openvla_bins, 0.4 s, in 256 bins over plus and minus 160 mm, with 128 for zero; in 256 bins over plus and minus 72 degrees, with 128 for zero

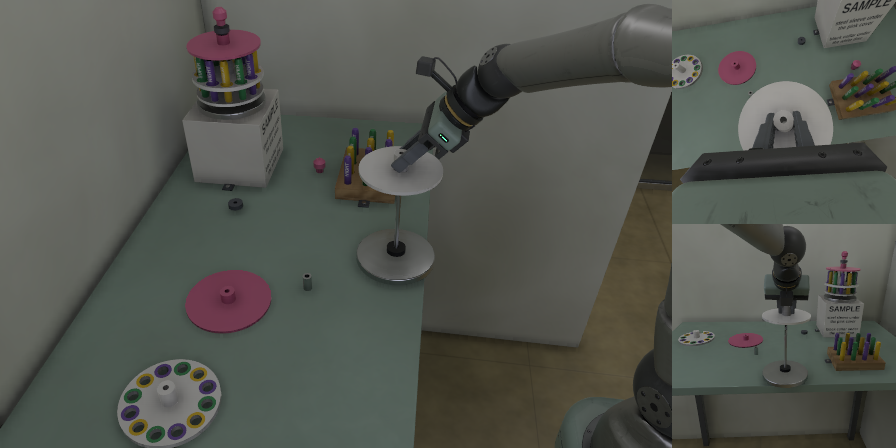R 111 -110 1004, -61 51 61, 24 -61 76, 24. Base. Camera 767, -2 -78 -62

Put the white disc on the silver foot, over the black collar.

128 131 130 128 128 128 36 128 128 128
